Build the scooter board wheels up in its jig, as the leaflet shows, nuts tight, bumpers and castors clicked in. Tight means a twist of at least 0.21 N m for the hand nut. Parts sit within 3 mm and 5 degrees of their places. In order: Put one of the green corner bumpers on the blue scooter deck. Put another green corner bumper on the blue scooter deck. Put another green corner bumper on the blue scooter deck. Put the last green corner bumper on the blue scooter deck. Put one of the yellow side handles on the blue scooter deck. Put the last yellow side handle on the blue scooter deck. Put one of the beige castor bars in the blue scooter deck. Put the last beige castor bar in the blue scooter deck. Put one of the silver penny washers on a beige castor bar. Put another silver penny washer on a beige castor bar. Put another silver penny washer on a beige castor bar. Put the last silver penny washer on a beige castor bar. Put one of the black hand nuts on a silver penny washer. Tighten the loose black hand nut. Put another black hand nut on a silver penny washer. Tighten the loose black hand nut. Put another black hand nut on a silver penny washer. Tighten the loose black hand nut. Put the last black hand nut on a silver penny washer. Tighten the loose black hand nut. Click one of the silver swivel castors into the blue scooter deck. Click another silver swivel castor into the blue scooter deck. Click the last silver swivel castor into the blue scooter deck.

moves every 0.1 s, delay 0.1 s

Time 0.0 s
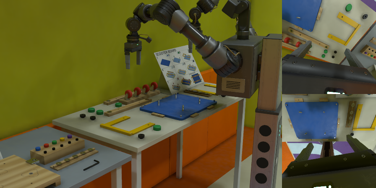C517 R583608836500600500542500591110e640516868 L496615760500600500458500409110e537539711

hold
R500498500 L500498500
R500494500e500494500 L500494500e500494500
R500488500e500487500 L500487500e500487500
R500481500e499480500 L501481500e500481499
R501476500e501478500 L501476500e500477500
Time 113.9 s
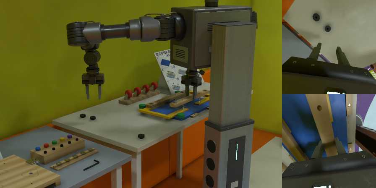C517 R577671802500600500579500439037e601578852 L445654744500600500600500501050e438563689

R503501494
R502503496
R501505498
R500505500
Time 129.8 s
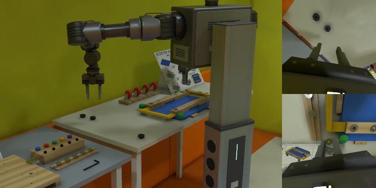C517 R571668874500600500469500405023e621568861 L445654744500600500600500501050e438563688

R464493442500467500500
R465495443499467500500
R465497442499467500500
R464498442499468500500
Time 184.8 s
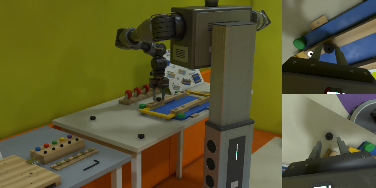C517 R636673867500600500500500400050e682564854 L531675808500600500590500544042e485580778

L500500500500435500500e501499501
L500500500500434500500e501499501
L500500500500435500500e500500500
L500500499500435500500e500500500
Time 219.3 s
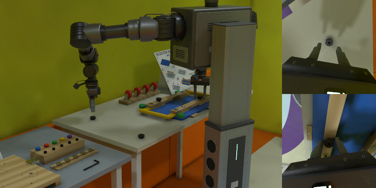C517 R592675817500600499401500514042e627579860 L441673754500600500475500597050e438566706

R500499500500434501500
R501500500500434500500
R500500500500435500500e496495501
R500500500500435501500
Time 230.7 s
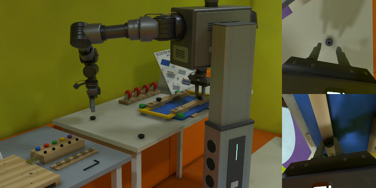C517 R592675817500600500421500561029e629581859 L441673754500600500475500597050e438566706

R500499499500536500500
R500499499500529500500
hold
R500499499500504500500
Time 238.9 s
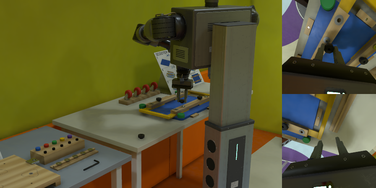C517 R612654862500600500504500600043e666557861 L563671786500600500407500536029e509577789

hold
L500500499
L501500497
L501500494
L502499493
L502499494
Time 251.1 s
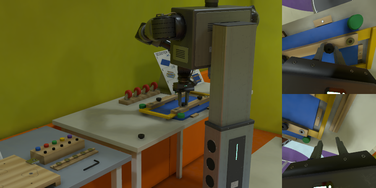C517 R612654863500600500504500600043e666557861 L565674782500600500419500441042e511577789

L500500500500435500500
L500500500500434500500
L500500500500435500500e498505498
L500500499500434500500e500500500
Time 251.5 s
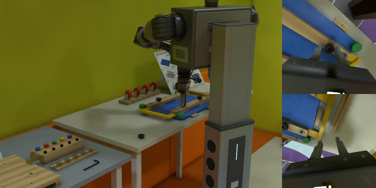C517 R612654863500600500504500600043e666557861 L564674782500600499495499400042e509582788

L500500499500435500500
L500500499500435500500e501497501
L500500500500434501500
L500499500500435501500
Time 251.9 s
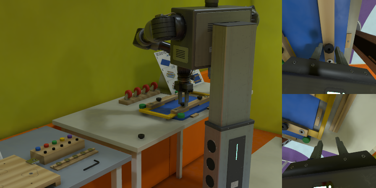C517 R612654862500600500504500600043e666557861 L564674782500600500575499434042e509581788

L500500499500435500500e500500500
L499500500500434500500e501496501
L500500500500434500500
L500500500500434500500e501499500
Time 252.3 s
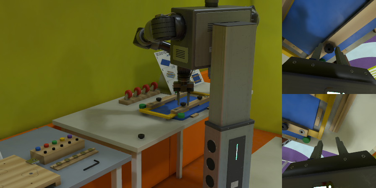C517 R612654862500600500504500600043e666557861 L564674782500600500598500518042e509582788

L500500500500435500500e502497501
L500500500500435501500
L500500499500435500500e502498501
L500500500500435500500
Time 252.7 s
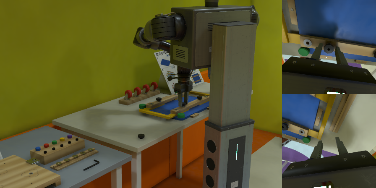C517 R612654862500600500504500600043e666557861 L564674782500600500547500588042e509582788

L500499500500434500500e500500500
L500500500499435500500e501497501
L500500500500435500500
L500500500500434500500e498505498
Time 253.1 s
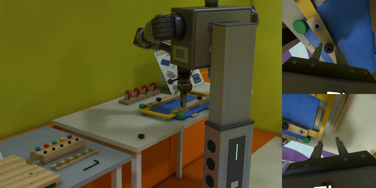C517 R612654862500600500504500600043e666557861 L564674782500600500461500592042e509581788

L500500499500434500500e498503499
L499499500500439500500e501497501
L500500499500460500500
L500500500500483500500
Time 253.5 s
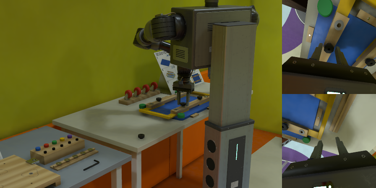C517 R612654862500600500504500600043e666557861 L564674782500600500405500531042e509582788

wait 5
L500500499
hold
hold
hold
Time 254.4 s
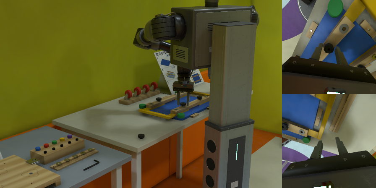C517 R612654862500600500504500600043e666557861 L564674782500600500403500525042e509582788

L500500500500524500481
L500500500500549500500e505489504
L500500500500564500500
L500500500500566500500
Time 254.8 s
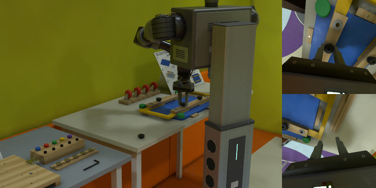C517 R612654862500600500504500600043e666557861 L564674782500600500422500562030e510580788

L500500500500565500500e501497501
L500500500500566500492
L500500500500565500500
L500500500500565500500e499503499
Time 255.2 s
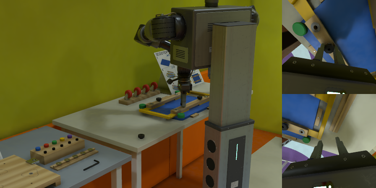C517 R612654862500600500504500600043e666557861 L564675782500600500511500599030e511577790

L500500500500565500500
L500500500500566500500
L500500500500565500500e500501500
L500500500500565500500
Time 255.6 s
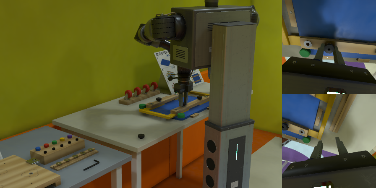C517 R612654862500600500504500600043e666557861 L564675782500600500585500553030e511577789

L500500500500565500500e498503499
L500500500500566500500e499500500
L500500500500565500500
L500500500500566500500e499501500
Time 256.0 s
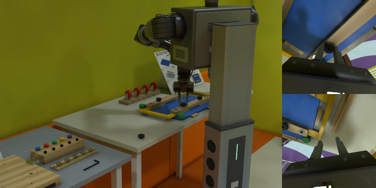C517 R612654862500600500504500600043e666557861 L564675782500600500595500468030e511577789

L500500500500566500500
L500500500500565499500
L500500500500565499500e498501499
L500500500500566500500
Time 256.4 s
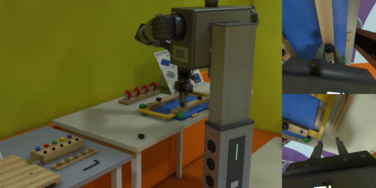C517 R612654862500600500504500600043e666557861 L564675782500600500533500406030e511577789

L500500500500565500500e499503499
L500500500500566500500e498503499
L500500500500565500500
L500500500500565500500e501497501
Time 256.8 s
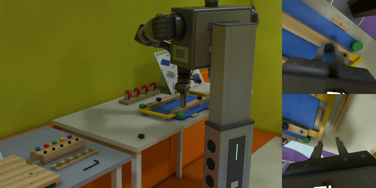C517 R612654862500600500504500600043e666557861 L564675782500600500447500415030e511577789

L500500500500565500500e499501500
L500500500500561500500
L500500500500541500500
hold
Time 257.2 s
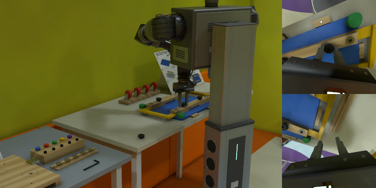C517 R612654862500600500504500600043e666557861 L564675782500600500403500476030e512577790

hold
L500500500500500500500
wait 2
L500500500500475500513
L500500500500450500500
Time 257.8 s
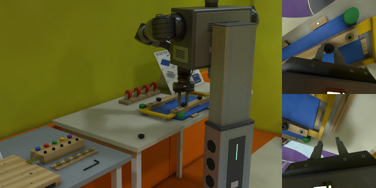C517 R612654862500600500504500600043e666557861 L564675782500600500403500477030e511577790

L500500500500437500500
L500500500500435500500
L500500499500434500500
L500500499500435500500e499502499
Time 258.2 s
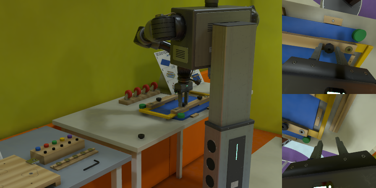C517 R612654862500600500504500600043e666557861 L564675782500600500453500412043e509582788

L500500500500435500500
L500500500500435500500e500500500
L500501499500434500500e501498501
L500500500500435500500
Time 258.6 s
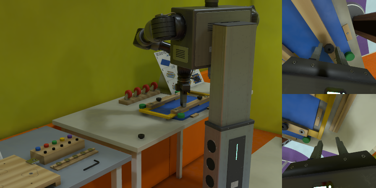C517 R612654862500600500504500600043e666557861 L564675782500600500540500408043e509582788

L500499500500435500500e499502499
L500500500500435500500e501497501
L500500500500435500500
L500500500500435500500e500502499
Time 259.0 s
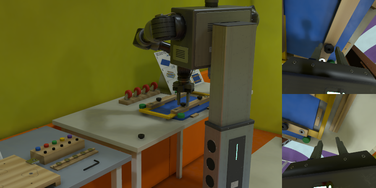C517 R612654862500600500504500600043e666557861 L564675782500600500596500473043e509582788

L499500499500434501500e501499501
L500500500500434500500
L500500500500435500500e501500500
L500500500500434500500e501497501
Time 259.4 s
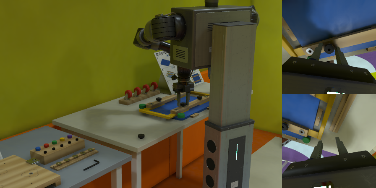C517 R612654862500600500504500600043e666557861 L564675782500600500581500558043e509583787

L500500500500434500500
L500500499499434500500e501500500
L500500499499435500500e501497501
L500499500500435500500
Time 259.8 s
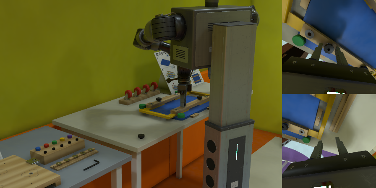C517 R612654862500600500504500600043e666557861 L564675782500600500504500600043e509582788

L500500500500435500500e501500500
L500500500500434500500e501498501
L500500500500435500500
L500500499500439500500
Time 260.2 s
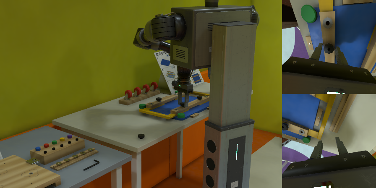C517 R612654862500600500504500600043e666557861 L564675782500600500425500566043e509582788

L500500499500460500500
L500500500500482500500
hold
hold
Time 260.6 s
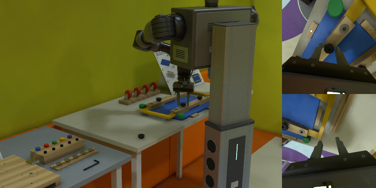C517 R612654862500600500504500600043e666557861 L564675782500600500403500524043e508585787

hold
L499500500500525500480e502491503
L499500500500550500500
L500499500500564500500
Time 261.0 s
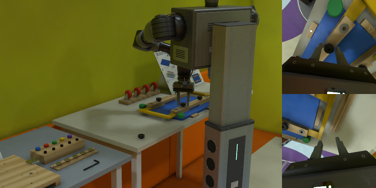C517 R612654862500600500504500600043e666557861 L564675782500600500410500543037e509582788

L500500499500566500500
L500500500500566500500
L500500500500566500491
L500500500500566500500e502497501
